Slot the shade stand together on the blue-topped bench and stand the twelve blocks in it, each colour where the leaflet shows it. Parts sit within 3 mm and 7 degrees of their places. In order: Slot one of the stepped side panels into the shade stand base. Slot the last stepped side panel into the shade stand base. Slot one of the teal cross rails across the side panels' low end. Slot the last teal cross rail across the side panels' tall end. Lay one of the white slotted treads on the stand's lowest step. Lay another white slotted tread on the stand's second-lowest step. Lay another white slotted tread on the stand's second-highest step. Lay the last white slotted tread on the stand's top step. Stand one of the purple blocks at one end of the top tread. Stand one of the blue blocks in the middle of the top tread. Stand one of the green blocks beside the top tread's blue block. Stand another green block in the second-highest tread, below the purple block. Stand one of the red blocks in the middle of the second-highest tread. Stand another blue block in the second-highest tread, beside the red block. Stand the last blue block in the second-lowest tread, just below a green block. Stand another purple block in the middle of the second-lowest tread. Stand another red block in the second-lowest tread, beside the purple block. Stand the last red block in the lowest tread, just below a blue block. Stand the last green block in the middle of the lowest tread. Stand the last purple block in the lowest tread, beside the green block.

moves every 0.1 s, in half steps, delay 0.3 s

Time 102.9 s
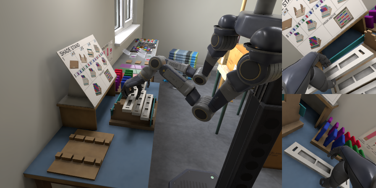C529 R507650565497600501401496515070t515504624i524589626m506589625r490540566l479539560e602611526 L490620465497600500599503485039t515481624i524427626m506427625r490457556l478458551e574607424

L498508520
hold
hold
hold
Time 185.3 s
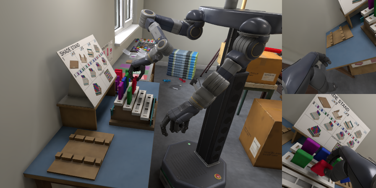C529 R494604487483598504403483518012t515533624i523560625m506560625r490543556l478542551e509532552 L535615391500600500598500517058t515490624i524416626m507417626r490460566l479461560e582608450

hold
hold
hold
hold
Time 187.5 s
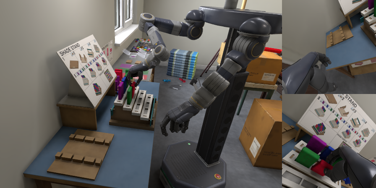C529 R492611486486599503403486518012t515533624i524560625m507560625r490543556l478542551e508536550 L535615391500600500598500517058t515490624i524416626m507417626r490460566l479461560e582608450

Rt500503500i500499500m500499500
R501500502t500499500i500501500m500501500
Rt500498500i500502500m500502500
Rt500497500i500503500m500503500
Rt500495500i500505500m500505500r500500501l500500501
Rt500489500i500511500m500511500r500499502l500498504
Rt500490500r500498506l500499503
Rr500499504l500499504
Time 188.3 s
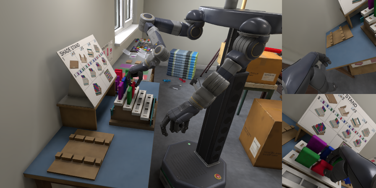C529 R492611486486599503403486518017t515531624i524563625m506563625r490543556l478542551e508537550 L535615391500600500598500517058t515490624i524416626m507417626r490460566l479461560e582608450

Rl500500503
Ri500501500r500500502l500500503
hold
R504498502501500502500r500500502l501500502
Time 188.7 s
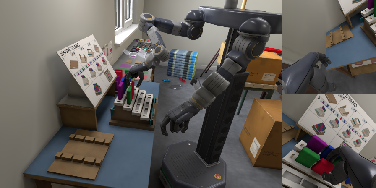C529 R492611486486599503403486518037t515521624i524573625m506573625r490541560l478541554e508537550 L535615391500600500598500517058t515490624i524416626m507417626r490460566l479461560e582608450

R504498502502500509500r500500502
R506492501501500514500r500500502
R508474501502500516500r500500502l500499501
R511458504503502513500e504476489
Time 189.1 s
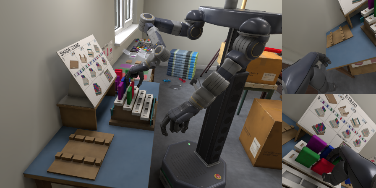C529 R492611486486599503403485518040t515519624i524574625m506574625r490541563l478541557e508536550 L535615391500600500598500517058t515490624i524416626m507417626r490460566l479461560e582608450

R514454522499512506500r500499501e504474502
R513456543494524499500l501499501e502478522
R507464561493532495500e500484538
R501472573492536493500e503472546
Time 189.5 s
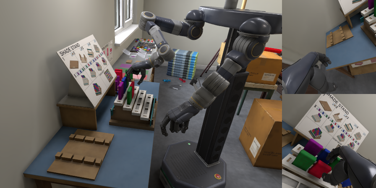C529 R493605487475597505405474519040t515519624i524574625m506574625r490541565l478540559e509534547 L535615391500600500598500517058t515490624i524416626m507417626r490460566l479461560e582608450

R495478578492536493500e507466548
R489486577492536493500e506480553
R485500575494538492500e503500556
R482512575495538494500e503510553
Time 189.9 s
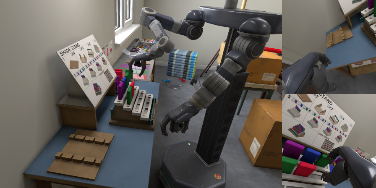C529 R494598500479598505412479543040t515519624i524574625m506574625r490540566l479539560e510528555 L535615391500600500598500517058t515490624i524416626m507417626r490460566l479461560e582608450

R480526572493538495500e503520549
R480536569492538493500e503526549
R480542569492538493500e504528545
R479544567493536495500e506530543
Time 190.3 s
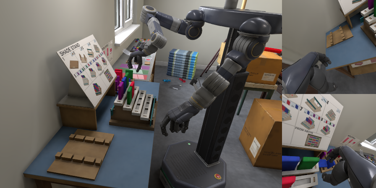C529 R491599517486599505427486567040t515519624i524574625m506574625r490540566l479539560e511527567 L535616391500600500598500517058t515490624i524416626m507417626r490460566l479461560e582608450

R481546566493536495500e507532545
R481548566492538493500e509530541
R479548567492538493500
R477544568493536495500
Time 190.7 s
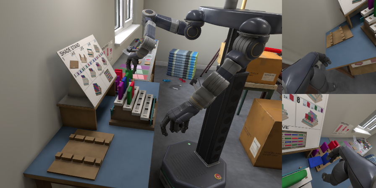C529 R486609531492600502449494586040t515519624i524574625m506574625r490540566l479539560e512533578 L535615391500600500598500517058t515490624i524416626m507417626r490460566l479461560e582608450

R480542569493536495500
R480540569493536495500e513526530
R482536568492536493500e513522530
R482532562493534495500e513522526
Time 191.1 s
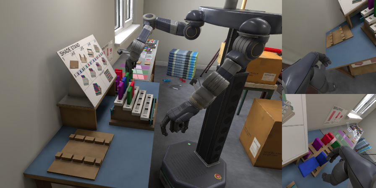C529 R482619546497600498475501597040t515519624i524574625m506574625r490540566l479539560e515540587 L535615391500600500598500517058t515490624i524416626m507417626r490460566l479461560e582608450

R487532545495526497500
R494528528498516497500
R499512511
R501502502
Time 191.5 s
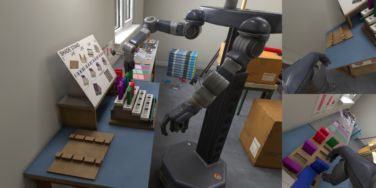C529 R478628560500600493502507600040t515519624i524574625m506574625r490540566l479539560e518545594 L535616391500600500598500517058t515490624i524416626m507417626r490460566l479461560e582608450

hold
hold
hold
hold
R503498498
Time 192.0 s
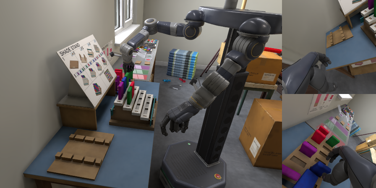C529 R477630563501600492506508600040t515519624i524574625m506574625r490540566l479539560e519548595 L535615391500600500598500517058t515490624i524416626m507417626r490460566l479461560e582608450

hold
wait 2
R503512500t500506500i500494500m500495500
R503526500t500512500i500488500m500488500
R503530500501502502500t500512500i500488500m500488500
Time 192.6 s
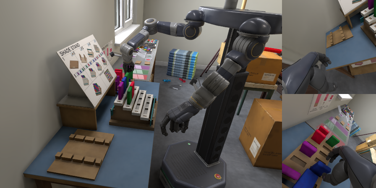C529 R477630562501600493506507600040t515519624i524574625m506574625r490540566l479539560e519548595 L535615391500600500598500517058t515490624i524416626m507417626r490460566l479461560e582608450

R501526502t500505500i500495500m500495500
R503514500498500501500t501511497i499495498m500496498r500500499l500500499
R503502500t500502500i500497500m500497500r501500500
R503498500t501508498i499495499m500496499
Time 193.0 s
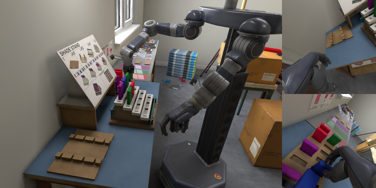C529 R477636562500600493507507600018t515530624i524563625m506563625r490540566l479539560e519551594 L535615391500600500598500517058t515490624i524416626m507417626r490460566l479461560e582608450

Rt503523491i498488496m499489495r500501498l500501498
Rt505537481i497482492m499483491r499500497l501500497
R503496500t504533484i497484493m499485492l501501497
R501486502t503531486i497484494m498485493r500500497
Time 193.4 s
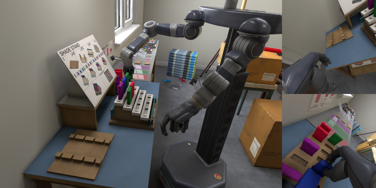C529 R477637563500600492507508599013t515532624i524561625m507561625r491540566l479539559e519552595 L535615391500600500598500517058t515490624i524416626m507417626r490460566l479461560e582608450

R501472504t503528487i497485494r500500497l501501498
R503462508t503526489i498486495m499487494l500500498e501476504
R505458509500498500500t503523491i498487496m500488495r500500497l500500498e502472506
R507456499501492502500t503521492i498488496m500489496l500500498e502470506
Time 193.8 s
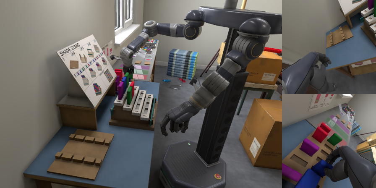C529 R477635563500600492507508599011t515534624i524560625m506560624r490540562l479540556e519552595 L535615391500600500598500517058t515490624i524416626m507417626r490460566l479461560e582608450

R513454485503486500500t502520493i498489496m500490496r500501497l500501498
R517456466504476502500t502518493i498490496m500491496l500501498
R520460451504468505500t502516494i498491497m500492496
R524460446504464505500t502515495i498492498m500493497r500501499l500501499
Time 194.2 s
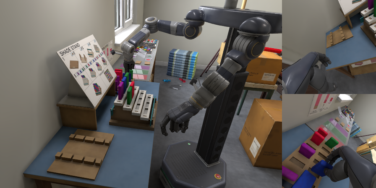C529 R478626563500600493503507600012t515534624i524560625m505560625r490540559l479540553e520545597 L535616391500600500598500517058t515490624i524416626m507417626r490460566l479461560e582608451

R523458449505464503500t502517494i499492497e490468477
R525458450507464505500t502519493i499490496m499492496r500501499e489466473
R525456450505464503500t502518494i499491497r499501499e492468476
R525452450505466503500t502519493i498491497m499491496e493470478
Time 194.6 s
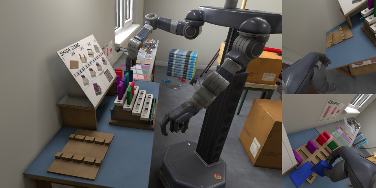C529 R482617553498600496478504598012t515533624i523560625m506560625r490541557l478541551e519540595 L535615391500600500598500517058t515490624i524416626m507417626r490460566l479461560e582608450

R524452453504466505500t502521492i498490496r500501499e496470478
R524454453504464505500i498489496e497470480
R526458452505464503500m500490496r500501500e494484479
R526462452505464503500t502522492e493492478
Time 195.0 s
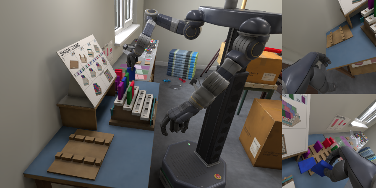C529 R487607542495600500453498588012t515533624i524560625m506560624r490542556l478542551e517532590 L535615391500600500598500517058t515490624i524416626m507417626r490460566l479461560e582608450

R523468452505464503500e491498479
R523478449504464505500e491492472
R522488447504466505500t502521492e490484465
R521498446505466503500t502520493e488490459
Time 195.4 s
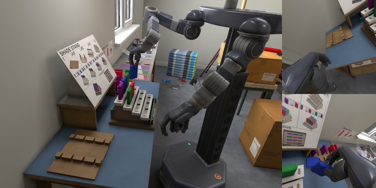C529 R491599532492600502431493572012t515534624i524560625m506560625r490543556l478542551e516528586 L535615391500600500598500517058t515490624i524416626m507417626r490460566l479461560e582608450

R518508442505464503500t502519493i498490497m499490496e487500457
R516518442504464505500m499491496e487506457
R511522443504464505500e488508459
R505522445504466505500t502518494m500491496e490508462
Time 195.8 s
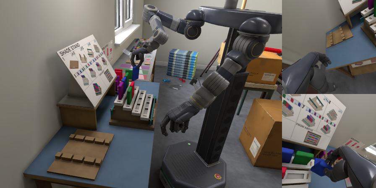C529 R495597520489599503414489550012t515534624i524560625m506560625r490543556l478542551e514525578 L535615391500600500598500517058t515490624i524416626m507417626r490460566l479461560e582608450

R501520449504468505500
R496522462502476503500t501517494i499491496m500492496
R492522481501484502500
R494512492t501516494i499492497
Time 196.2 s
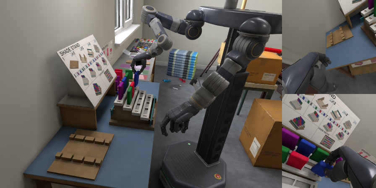C529 R496602507484599503405484525012t515533624i523560625m506560625r490543556l478542551e511527569 L535616391500600500598500517058t515490624i524416626m507417626r490460566l479461560e582608450

Rt502518493i498491497m500491496
Rt502521492i498490496m499490495
Rt502523491i498488496m499489495
Rt502524491
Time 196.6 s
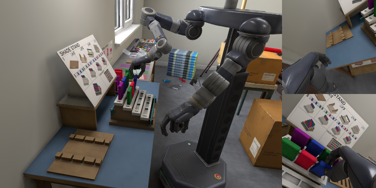C529 R495606503483599503403483515012t515533624i524560625m506560625r490543556l478542551e510529566 L535615391500600500598500517058t515490624i524416626m507417626r490460566l479461560e582608450

Rm500488495
R502500503t503524491
Rt503522492m499489495
Rt502520492i498490496m499490495
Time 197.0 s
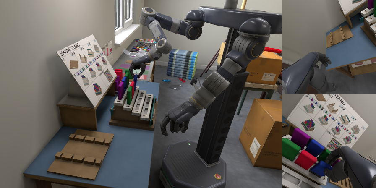C529 R495606503483599503403483515012t515533624i524560625m506560625r490543556l478542551e510529566 L535615391500600500598500517058t515490624i524416626m507417626r490460566l479461560e582608450

Rt502519494
Rt502518494i498491497m500491496
hold
Ri498492497
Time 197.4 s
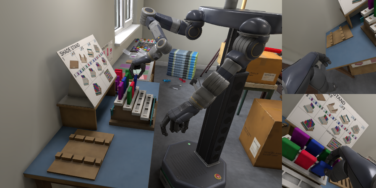C529 R495606503483599502403483516012t515533624i524560625m506560625r490543556l478542551e510529566 L535615391500600500598500517058t515490624i524416626m507417626r490460566l479461560e582608450

R500502500499504496500t502517494m499492497
R500502500498506494500
R498502501498506494500
R500504503498504497500t502519494i499491497m499491496
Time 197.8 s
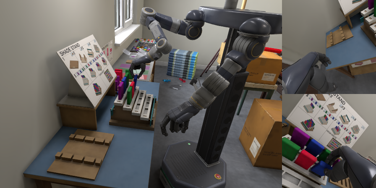C529 R495606503484599503403483516012t515533624i523560625m507560625r490543556l478542551e510529566 L535615391500600500598500517058t515490624i524416626m507417626r490460566l479461560e582608450

R501508502499502498500t502519493i499490497
R501510502
R500510500
R502510499
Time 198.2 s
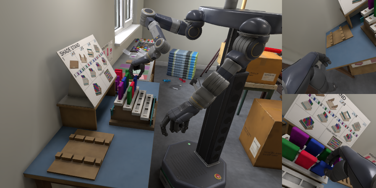C529 R495607503487599501403487520012t515533624i523560625m506560625r490543556l478542551e510531567 L535615391500600500598500517058t515490624i524416626m507417626r490460566l479461560e582608450

R503508500t502518494i498491497m500491496
R501506502
hold
Rt502516494
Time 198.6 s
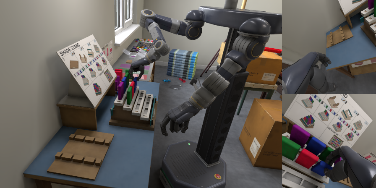C529 R494609503488599502403488520012t515533624i524560625m506560625r490543556l478542551e510532567 L535615391500600500598500517058t515490624i524416626m507417626r490460566l479461560e582608450

hold
Rm500492496
Rt502518494m500491496e498516504
Rt502520493i499490496m500490496e497554515
Rt503521492e497580528
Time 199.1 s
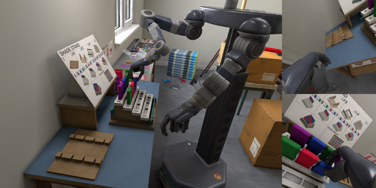C529 R494610503488599501403487520012t514533624i523560625m506560625r490543556l478542551e510533567 L535615391500600500598500517058t515490624i524416626m507417626r490460566l479461560e582608450

Ri498490496e503592523
Re508592519
Re514594515
R503502500m499489495e517590509
